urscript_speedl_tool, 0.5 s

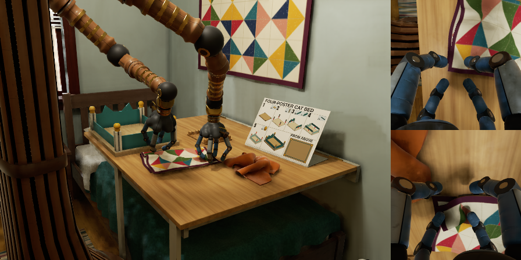R 95 598 1542, 1 100 0, -96 1 27, 75, tips 0 -47 179, 47 0 179, 0 47 179, -48 0 179. L -167 505 1445, -20 93 32, 26 -26 93, 50, tips 0 35 179, 35 0 179, 0 -34 179, -35 0 179. Base. Camera 645, 0 29 96, 100 -2 0

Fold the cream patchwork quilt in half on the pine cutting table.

speedl(in_tool([0.005, -0.019, -0.049, 0.00, 0.00, 0.00]), a=5) # right
rq_move(157) # right
set_thumb([0.000, 0.000, 0.000]) # right
set_index([0.000, 0.000, 0.000]) # right
set_middle([0.000, 0.000, 0.000]) # right
set_ring([0.000, 0.000, 0.000]) # right
speedl(in_tool([0.000, 0.000, 0.000, 0.00, 0.00, 0.00]), a=5) # left
rq_move(190) # left
set_thumb([0.000, 0.000, 0.000]) # left
set_index([0.000, 0.000, 0.000]) # left
set_middle([0.000, 0.000, 0.000]) # left
set_ring([0.000, 0.000, 0.000]) # left
set_base([0.000, 0.000, 0.000])
